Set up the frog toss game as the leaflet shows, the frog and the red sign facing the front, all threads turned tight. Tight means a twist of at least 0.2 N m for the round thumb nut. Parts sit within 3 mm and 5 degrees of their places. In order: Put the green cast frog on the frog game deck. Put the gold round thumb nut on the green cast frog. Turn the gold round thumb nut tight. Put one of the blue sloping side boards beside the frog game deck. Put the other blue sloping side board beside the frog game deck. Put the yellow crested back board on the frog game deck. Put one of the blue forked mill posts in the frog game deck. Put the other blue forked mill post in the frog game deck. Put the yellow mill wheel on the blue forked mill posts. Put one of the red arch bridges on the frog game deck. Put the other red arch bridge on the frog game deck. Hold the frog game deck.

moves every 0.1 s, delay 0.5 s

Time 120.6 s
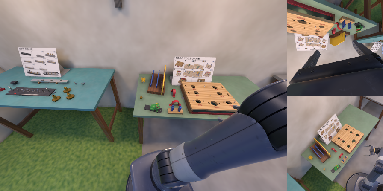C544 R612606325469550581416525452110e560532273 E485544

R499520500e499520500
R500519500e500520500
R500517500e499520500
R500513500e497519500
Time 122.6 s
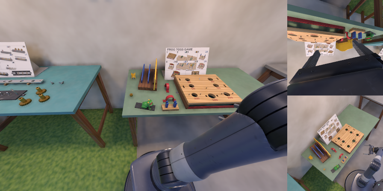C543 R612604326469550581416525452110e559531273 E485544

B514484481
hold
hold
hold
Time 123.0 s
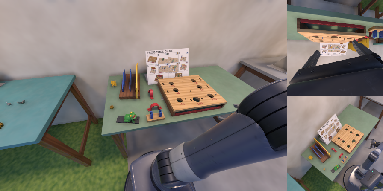C544 R612604325469550581416525452110e559531272 E485544

hold
hold
E511506
E533519
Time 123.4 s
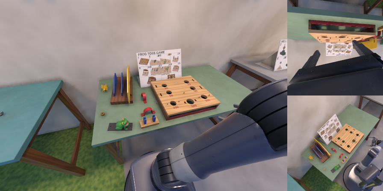C543 R612604326469550581416525452110e559531272 E485544

E555531
E561535
E545526
hold
hold
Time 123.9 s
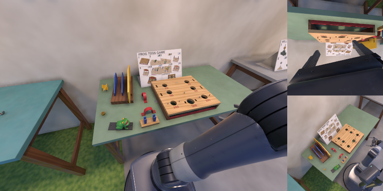C544 R614604323471550581415525454110e560531271 E486545

hold
hold
hold
hold
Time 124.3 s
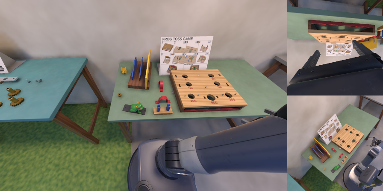C552 R632601297490550586407525474110e568528258 E499552

R492499506500499499500
R483498513500496497500
R472497521500490491500
R466497525501483485500
R464496525502478480500
R466497521503475478497
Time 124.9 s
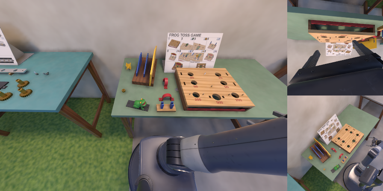C552 R633601295491550586406525476110e567528258 E500553

R467498519504473477500
R467499518505473478495
R466498517506473478500
R464498517507473478496
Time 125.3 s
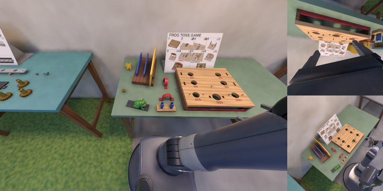C552 R621600304484552584418540459110e558525261 E500553

R462498518508473479500
R459499518509472480495
R457499517510472481500
R456499517510472481496
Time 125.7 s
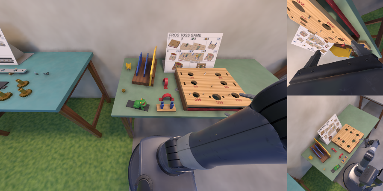C552 R606599313469555577459566437102e551524264 E500553

R455500516511472482500
R453501515512472482495
R453502514513472483500
R452502512514472484496
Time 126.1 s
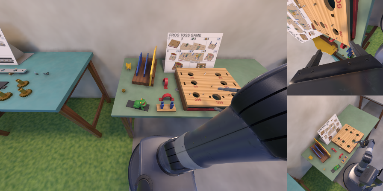C552 R589599321457559569510579439093e542523264 E500553

R453504511514472485500
R452505509515472485495
R453506506516472486500
R454507504516471486496
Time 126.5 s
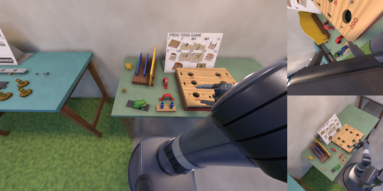C552 R569599328447562558554577466084e534523260 E500553

R455509502516471487500
R457510499516471489497
R459511497517471489500
R462511496518472490500
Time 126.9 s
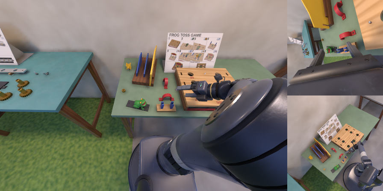C552 R548601333440565547576564511075e530524254 E500553

R462512495518471491500
R463513494517471492500
R467513493515475493500
R472512494513480495500
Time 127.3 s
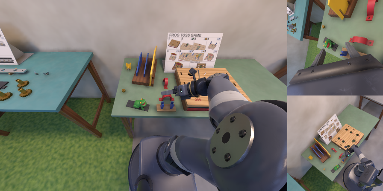C552 R529606334435568534571540558068e532524250 E500553

R481508496509487497500
R491505498504494499500
R497502499
R500500500500500500500
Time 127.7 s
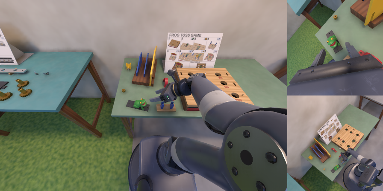C552 R512611331432570523542512590068e536524250 E500553

hold
hold
hold
R500500500
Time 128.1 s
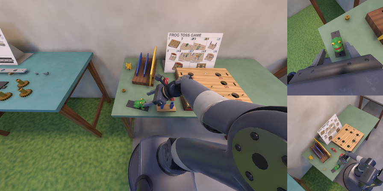C552 R505614330432571519526500596068e537524251 E500553

hold
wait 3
R500509503
R497518506500501500500
R489523507
